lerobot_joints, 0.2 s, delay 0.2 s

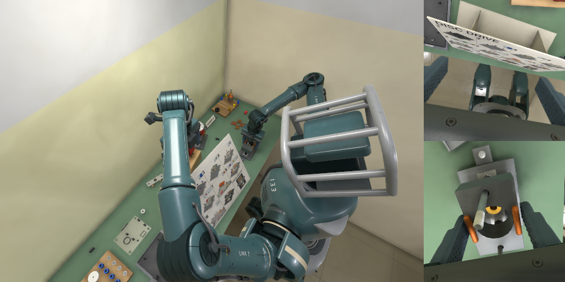R joints 109 71 -126 133 -98 72 -28, 318 -271 66, 0 1 -100, -100 0 0, 63. L joints 152 27 -121 88 -38 98 -131, 393 138 432, 0 0 -100, 0 -100 0, 110. Torso joints 363. Base. Camera 127 376 958, 34 -50 -80, -84 -55 -1
{"right_j1.pos": 108.9, "right_j2.pos": 70.5, "right_j3.pos": -125.8, "right_j4.pos": 133.4, "right_j5.pos": -97.9, "right_j6.pos": 72.3, "right_j7.pos": -28.0, "right_grip.pos": 57, "left_j1.pos": 152.3, "left_j2.pos": 26.9, "left_j3.pos": -120.8, "left_j4.pos": 88.2, "left_j5.pos": -37.5, "left_j6.pos": 97.5, "left_j7.pos": -130.7, "left_grip.pos": 100, "t1.pos": 363.1, "forward.pos": 0.0, "left.pos": 0.0, "turn_left.pos": 0.0}

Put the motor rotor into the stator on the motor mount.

{"right_j1.pos": 109.4, "right_j2.pos": 70.7, "right_j3.pos": -125.4, "right_j4.pos": 133.6, "right_j5.pos": -97.2, "right_j6.pos": 72.9, "right_j7.pos": -28.1, "right_grip.pos": 66, "left_j1.pos": 152.3, "left_j2.pos": 26.9, "left_j3.pos": -120.8, "left_j4.pos": 88.2, "left_j5.pos": -37.5, "left_j6.pos": 97.5, "left_j7.pos": -130.7, "left_grip.pos": 100, "t1.pos": 363.1, "forward.pos": 0.0, "left.pos": 0.2, "turn_left.pos": 0.0}
